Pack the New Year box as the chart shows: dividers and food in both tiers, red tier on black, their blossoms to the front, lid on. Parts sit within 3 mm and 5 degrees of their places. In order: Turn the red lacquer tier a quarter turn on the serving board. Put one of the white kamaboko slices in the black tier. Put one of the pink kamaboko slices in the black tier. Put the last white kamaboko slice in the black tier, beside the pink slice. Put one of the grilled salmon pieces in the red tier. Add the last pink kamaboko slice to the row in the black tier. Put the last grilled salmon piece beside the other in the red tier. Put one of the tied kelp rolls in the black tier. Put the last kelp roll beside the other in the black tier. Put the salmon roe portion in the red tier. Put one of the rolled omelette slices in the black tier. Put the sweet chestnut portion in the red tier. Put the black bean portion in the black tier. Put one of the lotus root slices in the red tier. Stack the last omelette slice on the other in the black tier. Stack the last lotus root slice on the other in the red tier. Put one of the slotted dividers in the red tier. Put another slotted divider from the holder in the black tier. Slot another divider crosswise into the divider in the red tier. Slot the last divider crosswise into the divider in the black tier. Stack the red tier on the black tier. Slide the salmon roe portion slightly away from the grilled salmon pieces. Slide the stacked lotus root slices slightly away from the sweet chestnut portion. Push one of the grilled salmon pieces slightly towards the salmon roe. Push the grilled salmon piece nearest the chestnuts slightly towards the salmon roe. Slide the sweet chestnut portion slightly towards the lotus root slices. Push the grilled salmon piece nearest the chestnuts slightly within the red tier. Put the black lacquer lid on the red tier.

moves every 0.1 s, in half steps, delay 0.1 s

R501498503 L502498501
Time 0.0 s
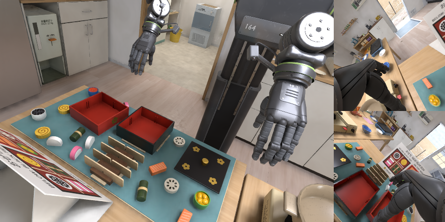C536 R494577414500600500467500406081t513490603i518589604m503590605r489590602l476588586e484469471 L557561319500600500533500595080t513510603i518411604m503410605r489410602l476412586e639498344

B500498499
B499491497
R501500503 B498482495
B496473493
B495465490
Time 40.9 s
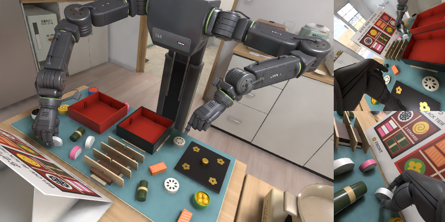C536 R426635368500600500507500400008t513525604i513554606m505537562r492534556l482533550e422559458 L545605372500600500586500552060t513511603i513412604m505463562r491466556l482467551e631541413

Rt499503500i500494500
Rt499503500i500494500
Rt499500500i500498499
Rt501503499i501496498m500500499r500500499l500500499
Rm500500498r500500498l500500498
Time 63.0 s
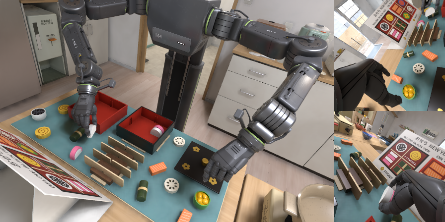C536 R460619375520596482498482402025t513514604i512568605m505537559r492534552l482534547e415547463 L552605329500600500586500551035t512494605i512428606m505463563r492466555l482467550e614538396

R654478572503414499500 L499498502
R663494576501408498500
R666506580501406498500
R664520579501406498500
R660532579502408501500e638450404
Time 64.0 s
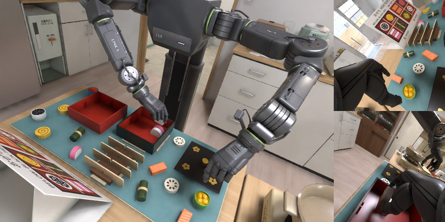C536 R515623401524596510586483452025t513515604i512568605m505537559r492534552l482534547e446530439 L552605328500600500586500552035t512494605i512428606m505463563r492466555l482467550e614538396

hold
hold
hold
R499512502
R499524502498498499500e493530501
R498538504e491550500
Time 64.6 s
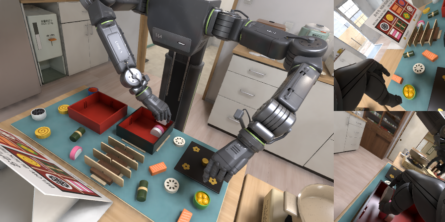C536 R516624401525596511587483453025t513515604i512568605m505537559r492534552l482534547e447532438 L552605328500600500586500551035t512494605i512428606m505463563r492466555l482467550e614538396

R498544504e491554500
R498544504e497548501
R499536502e500542500
R499526502e499528502
R499516502e496522503
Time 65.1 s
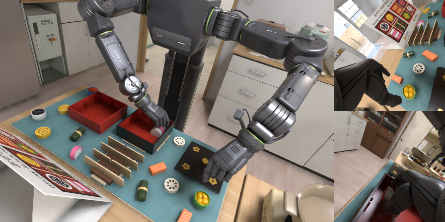C536 R516632401525596511587483454025t513515604i512568605m505537559r492534552l482534547e445541439 L552605328500600500586500551035t512494605i512428606m505463563r492466555l482467550e614538396

Re496512503
hold
hold
hold
Rt499504500i501496500
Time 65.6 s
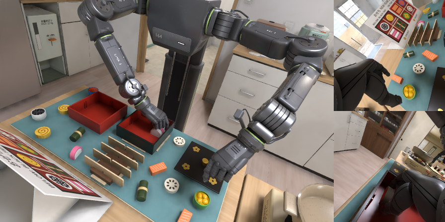C536 R516634401525596510587483454025t513515604i513568605m505537559r492534552l482534547e445543439 L552605328500600500586500551035t512494605i512428606m505463563r492466555l482467550e614538396

hold
Rt499502500i500498500
Rt500499500i499500500
Ri499501500
Rt500498500i500502500
Rt500497500i500503500
Rt500496500i500503500
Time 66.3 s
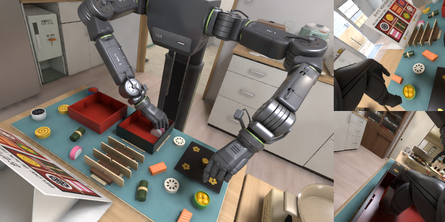C536 R516634401525596510587483454028t512513605i512570605m505537559r492534552l482534547e445543439 L552605328500600500586500551035t512494605i512428606m505463563r492466555l482467550e614538396

Rt500496500i500502500m500500501r500500501
Rt500497500i501500500m500500502r500500502l500500501
R500496504496500494500t500498500i500499500m500500503
R497494505489500481500i500499500r500500502l500500501
R495490506483500471500t500499500l500500501
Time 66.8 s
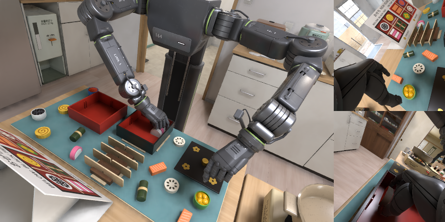C536 R516633401528596509587479455032t512509605i512571605m505537561r492534554l482534548e443545440 L552605328500600500586500551035t512494605i512428606m505463563r492466555l482467550e614538396

R493490505481500466500
R496492503482500469500r500500501l501499502
R500494500486502475500m500500501
R503496499490502484500
R503498499
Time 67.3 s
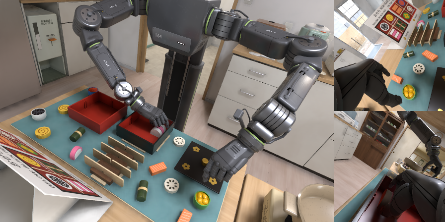C536 R516632401545589499580458458033t512508605i512571605m505537562r492534555l482533550e433558449 L552605328500600500586500551035t512494605i512428606m505463563r492466555l482467550e614538396

R504498502498500495500
hold
hold
R499498502
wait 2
R498496504t500498500i500502500
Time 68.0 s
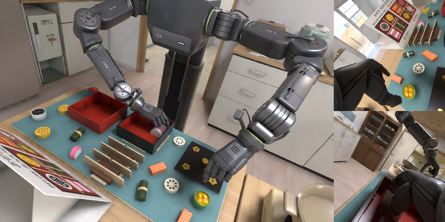C536 R517632401548588498579456458033t512508605i512571605m505537563r492534556l482533550e433559449 L552605328500600500586500551035t512494605i512428606m505463563r492466555l482467550e614538396

R498492504
R498480504
R497466501499500502500
R498438486497506505500
R500412464496514512500
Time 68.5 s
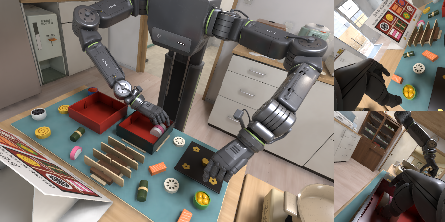C536 R517627401547588497580457458035t512507605i512572605m505537563r492534556l482533550e432555449 L552605328500600500586500551035t512494605i512428606m505463563r492466555l482467550e614538396

R504402426494532524500
R507408389495546536500
R508436356494558546500
R508464343497564550500e649396432
R508494356499560547500e665432440
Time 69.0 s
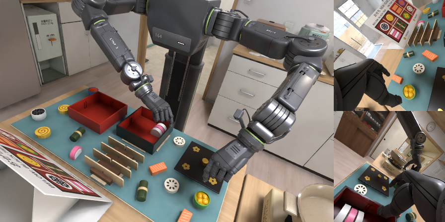C536 R517612378521597485572474435035t512507605i512572605m505537563r492534556l482533550e445533439 L552605328500600500586500552035t512494605i512428606m505463563r492466555l482467550e614538396

R504516381500550540500e666460456
R503528401501542534500e659494469
R506542413499536529500e621548478
R509566426499530524500e576612487 Le497502496
R507580450502520519500e538646497
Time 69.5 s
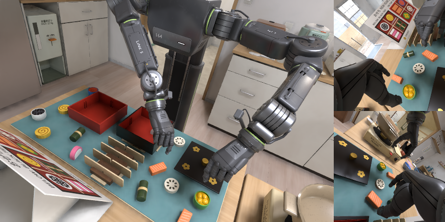C536 R517619356493598484553490416035t512507605i512572605m505537563r492534556l482533550e472534432 L552605328500600500586500552035t512494605i512428606m505463563r492466555l482467550e614538396

R500576473504512511500e518630505
R496554491e509588509
R496530500
hold
hold
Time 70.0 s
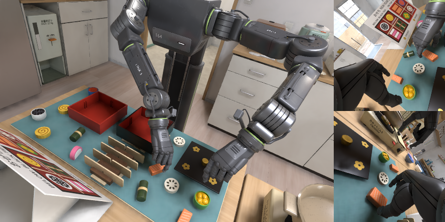C536 R517629352488598487549494413035t512507605i512572605m505537563r492534556l482533550e474551433 L552605328500600500586500551035t512494605i512428606m505463563r492466555l482467550e614537396

hold
hold
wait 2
R499498506
hold
hold
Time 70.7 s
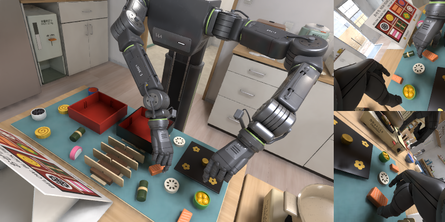C536 R517629352488598486549494413035t512507605i512572605m505537563r492534556l482533550e474551433 L552605328500600500586500551035t512494605i512428606m505463563r492466555l482467550e614537396

hold
R499500506t500502500i500498500
R499502506t500504500i500496500
R499504506498502499500i500496500e496514503
R497504505t500504500i500495500e494518504
R497508505t500504500i500495500e496524503
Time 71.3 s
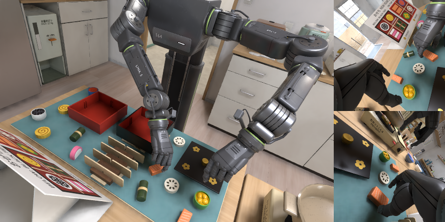C536 R517630352488598486549493413030t512510605i512568605m505537563r492534556l482533550e473552433 L552605328500600500586500551035t512494605i512428606m505463563r492466555l482467550e614537396

R500514504i500495500e502530505
R500522504t500504500e505536507
R500528504i500496500m500500499e508544511
R498526504t500503499i500495499m500500498r500500498l500500498e508542511
R498518504t500501500i500498500m500499500r499500500l500500499e507532508
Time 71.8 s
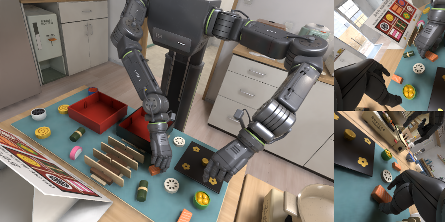C536 R517635353488598486548493413021t512515605i513562605m505537562r492534555l482533550e474559435 L552605328500600500586500551035t512494605i512428606m505463563r492466555l482467550e614537396

Ri500501500m500500501l499500500
Rm500500501r500500501l500500501
Ri500502500
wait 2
Rt500506500i500495500
hold
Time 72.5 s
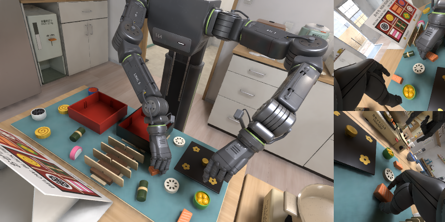C536 R517636352488598486548493413021t512516605i513562605m505537562r492534555l482533550e474561435 L552605328500600500586500551035t512494605i512428606m505463563r492466555l482467550e614537396

Rt500506500i500495500
Rt500505500i500495500
Rt500501500i500499500
Rt500504499i500496499m500500499r500500499l500500499
Rm500500498r500500498l500500498
R499494506t501506499i501494499m500500497
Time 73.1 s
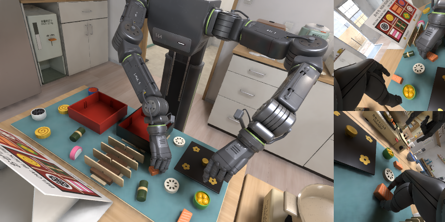C536 R517636352488598486548493413014t512521605i512558605m505537561r492534555l482533549e474561435 L552605328500600500586500551035t512494605i512428606m505463563r492466555l482467550e614537396

R499488506r500500498l500500498e493502501
R497478505m500500498r500500498e487498500
R496462507500502500500t500505499i500495499l500501499e475494501
R493440510e457484501
R476424526500512500500e426484505
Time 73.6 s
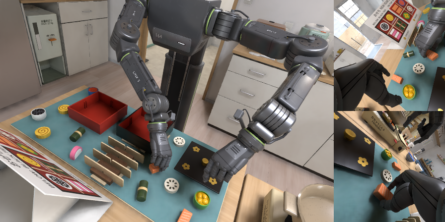C536 R517631353488598486548493412014t513521605i513558605m505537559r492534552l482534547e469559435 L552605328500600500586500551035t512494605i512428606m505463563r492466555l482467550e614537396

R447414547500526500500e393480515
R414418573500542500500e369474528
R385432594498554499500e364476538
R370456611500562500500e365482553
R361476620500568500500e376496563
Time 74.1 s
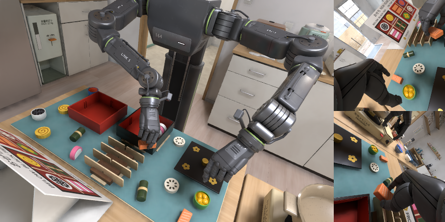C536 R500617367485598489522492403014t513521605i512558605m505537558r492534552l482534547e444555441 L552605328500600500586500551035t512494605i512428606m505463563r492466555l482467550e614537396

R357490623502570501500e391492564
R357498623502570501500e405466559
R360502622502568501500e421434550
R361504618502568501500e436412542
R377510606504560500500e454414533
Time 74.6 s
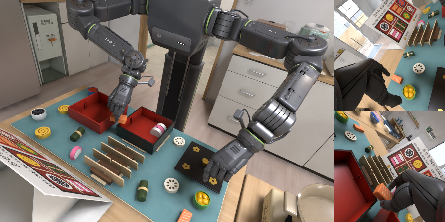C536 R472616391482598496476491403014t513521605i512558605m505537558r492534552l482534547e424547453 L552605328500600500586500551035t512494605i512428606m505463563r492466555l482467550e614537396

R401520584504548500500e472436519
R433528558504532502500e488464510
R463534533504518502500e504492497
R484534514
R495526506
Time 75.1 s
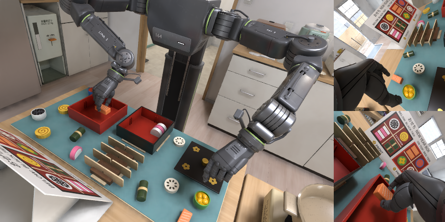C536 R458621403482598501455493411014t513521605i512558605m505537558r492534552l482534547e421539456 L552605328500600500586500551035t512494605i512428606m505463563r492466555l482467550e614537396

R498518504
hold
hold
hold
hold
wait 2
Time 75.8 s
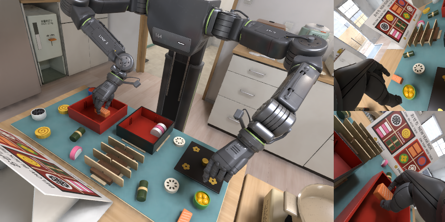C536 R458623403481598502454493411014t513521605i512558605m505537558r492534552l482534547e421541456 L552605328500600500586500551035t512494605i512428606m505463563r492466555l482467550e614537396

R500498500
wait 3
R501512503
R501526503498500499500
R501540503
R499544502
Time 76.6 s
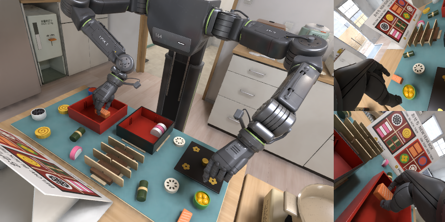C536 R458626402482598502454493411014t513521605i512558605m505537558r492534552l482534547e422544455 L552605328500600500586500551035t512494605i512428606m505463563r492466555l482467550e614537396

R499542502
R499536502e510522494
R499526502t499505499
R501516503
hold
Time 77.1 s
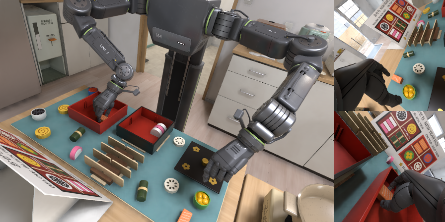C536 R458633402482598502454493411014t512521605i512558605m505537558r492534552l482534547e423548454 L552605328500600500586500551035t512494605i512428606m505463563r492466555l482467550e614537396

hold
R499500502
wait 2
Rt500502500i500497500
Rt500501500i500501500
Rt500499500
Rt500498500i500502500
Rt500497500i500502500
Rt500497500i500503500
Rt500496500i500503500m500500501r500500501l500500501
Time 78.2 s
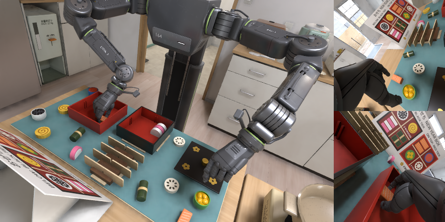C536 R458634402482598502454493411018t511518605i512561606m505537558r492534552l482534547e424548454 L552605328500600500586500551035t512494605i512428606m505463563r492466555l482467550e614537396

Rt501498500m500500502r500500502
Rm500500503l500499502
Rr500500502l501499502
R499498502i500499500m500500502
R499494502r500500501
R499486502
R499476502
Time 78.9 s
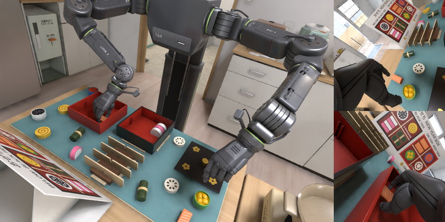C536 R458634402482598502454493411021t512516605i512563606m505537562r492534555l482533550e423548454 L552605328500600500586500551035t512494605i512428606m505463563r492466555l482467550e614537396

R499458502
R497436496498498499500e487454507
R492428476496494495500
R482434442490488488500
R470454404483482480500
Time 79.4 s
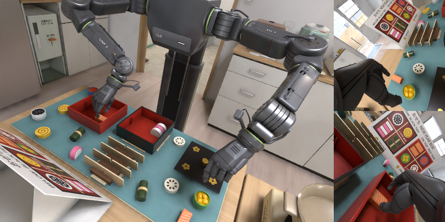C536 R458623400483599500456492411021t512516605i512562606m505537562r492534555l482533550e421540456 L552605328500600500586500551035t512494605i512428606m505463563r492466555l482467550e614537396

R457476368479476471500e486502513 Le497500496
R450500347474474467500e498526504
R446524340473472464500e516546486
R454536357474474467500e531556473
R463538392480480474500
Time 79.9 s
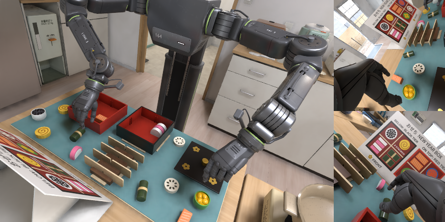C536 R450622372504599485469487406021t512516605i512562606m505537562r492534555l482533550e422545455 L552605328500600500586500552035t512494605i512428606m505463563r492466555l482467550e614538396

R476526432486488484500
R488516467491494491500
hold
hold
hold
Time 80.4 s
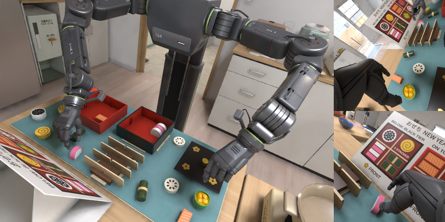C536 R447626359515597479474483405021t512516605i512562606m505537562r492534555l482533550e425549453 L552605328500600500586500551035t512494605i512428606m505463563r492466555l482467550e614537396

R499500502
hold
Rt500499500i500501500
R501502503t500493500i500507500
R500504504t500490500i500510500
R500506504
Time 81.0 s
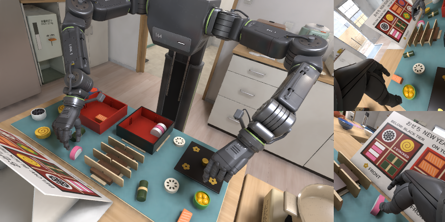C536 R447627359515596478474483405026t512513605i512566606m505537562r492534555l482533550e426550453 L552605328500600500586500551035t512494605i512428606m505463563r492466555l482467550e614537396

R500508504t501495500
R500514504
R500522504498502499500
R500534504
R500542504
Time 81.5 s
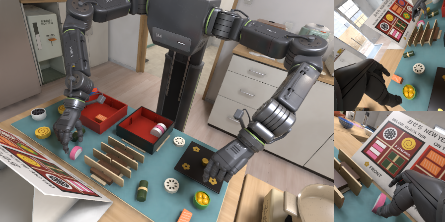C536 R447630360516596478474483405036t513506605i512572606m505537562r492534555l482533550e426553453 L552605328500600500586500551035t512494605i512428606m505463563r492466555l482467550e614537396

R501536503
R499526502
hold
hold
hold
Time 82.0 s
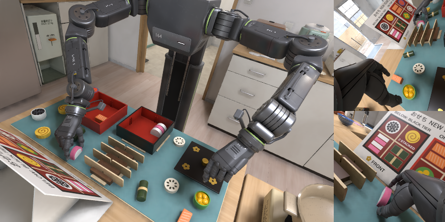C536 R447636359516596478473482405036t513506605i512572606m505537562r492534555l482533550e428558453 L552605328500600500586500551035t512494605i512428606m505463563r492466555l482467550e614537396

R500500504
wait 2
Rt500503500i500497500
hold
Ri500497500
Rt500503500i500497500
Ri500496500
Rt500503500i500496500
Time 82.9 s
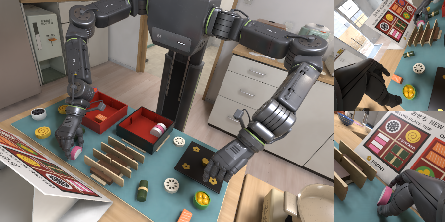C536 R447636360516596478473482405029t513510605i512567606m505537562r492534555l482533550e428558453 L552605328500600500586500551035t512494605i512428606m505463563r492466555l482467550e614537396

Rt500503500i500495500
Rt500499500i501499500
Rt500503499i501496499m500500499
Rm500500498r500500498l500500499
R499496502t500505499i500496499m500500497l500500498
R499494502r500500498
